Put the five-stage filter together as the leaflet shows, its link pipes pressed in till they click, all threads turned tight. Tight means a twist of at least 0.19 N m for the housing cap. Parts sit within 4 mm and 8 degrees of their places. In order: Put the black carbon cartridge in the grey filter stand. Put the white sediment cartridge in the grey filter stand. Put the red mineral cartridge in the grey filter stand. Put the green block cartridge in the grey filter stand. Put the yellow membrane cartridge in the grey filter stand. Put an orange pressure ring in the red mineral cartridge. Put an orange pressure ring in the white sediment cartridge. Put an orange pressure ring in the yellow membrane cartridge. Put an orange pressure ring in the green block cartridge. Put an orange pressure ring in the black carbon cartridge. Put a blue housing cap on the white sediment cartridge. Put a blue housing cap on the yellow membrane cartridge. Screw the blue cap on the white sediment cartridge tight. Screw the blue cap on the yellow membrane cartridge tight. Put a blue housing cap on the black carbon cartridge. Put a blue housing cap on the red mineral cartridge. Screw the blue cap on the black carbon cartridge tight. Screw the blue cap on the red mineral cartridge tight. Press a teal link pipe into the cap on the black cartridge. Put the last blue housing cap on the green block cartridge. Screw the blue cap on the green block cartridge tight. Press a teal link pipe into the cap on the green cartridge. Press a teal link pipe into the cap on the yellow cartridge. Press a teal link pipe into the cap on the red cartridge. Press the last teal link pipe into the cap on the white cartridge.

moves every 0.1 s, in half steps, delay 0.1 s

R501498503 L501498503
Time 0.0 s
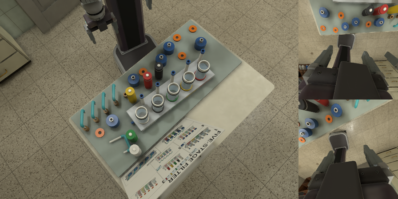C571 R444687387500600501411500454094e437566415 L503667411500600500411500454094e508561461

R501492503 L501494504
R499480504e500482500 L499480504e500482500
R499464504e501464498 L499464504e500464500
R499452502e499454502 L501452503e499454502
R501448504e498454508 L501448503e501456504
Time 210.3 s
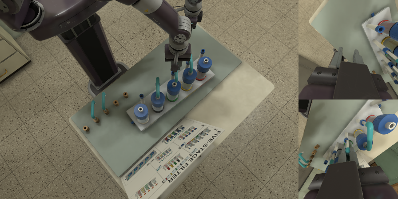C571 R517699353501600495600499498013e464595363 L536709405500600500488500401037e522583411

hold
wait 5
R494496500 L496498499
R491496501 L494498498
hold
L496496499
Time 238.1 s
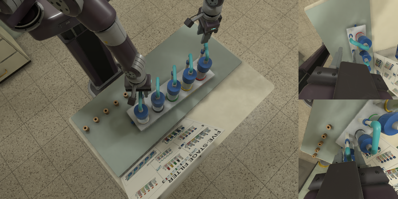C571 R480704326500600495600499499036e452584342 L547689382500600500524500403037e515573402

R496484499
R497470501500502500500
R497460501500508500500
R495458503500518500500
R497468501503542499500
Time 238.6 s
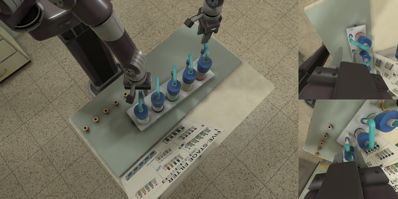C571 R480696326500600495600499492036e449578344 L547689382500600500524500403037e515573402

R499480502503566497500
R498490499505580497500
R497494501505586497500
R499496502504588499500
R497498503504584499500
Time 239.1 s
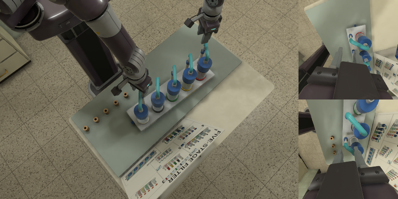C571 R481694326500600499568499427036e448576343 L547689382500600500524500403037e515573402

R497498503503572499500
R497498501502556501500
R497498501502532501500
hold
hold
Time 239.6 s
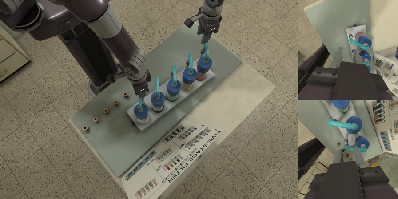C571 R481693326499600500531500405036e448576343 L547689382500600500524500403037e515573402

R492484504 L492480506
R489468507 L485460514e478474518
R485450514e487490507 L479440521e468456523
R482438517e471454520 L476430524e481474513
R482430517 L479436519
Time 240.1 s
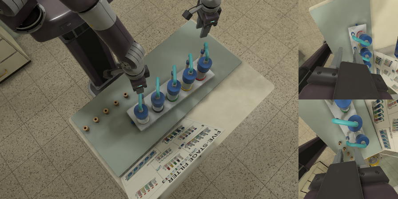C571 R479684329500600500532500405036e443568347 L544678386500600500524500403037e509564407

R482436517 L483452514
R486448512 L491472508
R489464509
R494480505
hold
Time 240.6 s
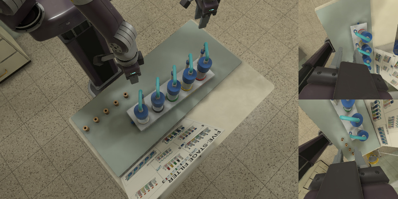C571 R476672332500600500532500405036e437559351 L542672388500600500524500403037e506559409

hold
hold
hold
hold
R497498501 L496498501
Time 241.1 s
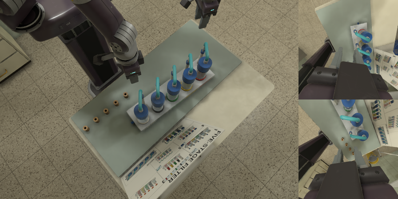C571 R476672332500600500532500405036e437559351 L542672388500600500524500403037e506559409

hold
hold
hold
hold
hold
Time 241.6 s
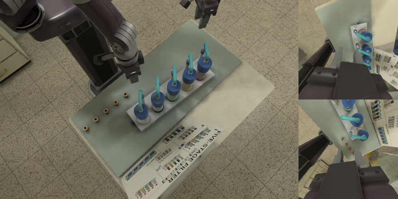C571 R476672332500600500532500405036e437559351 L542672388500600500524500403037e506559410

hold
hold
hold
hold
hold
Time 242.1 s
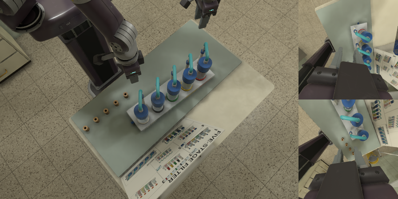C571 R476672332500600500532500405036e437559351 L542672388500600500524500403037e506559410

done
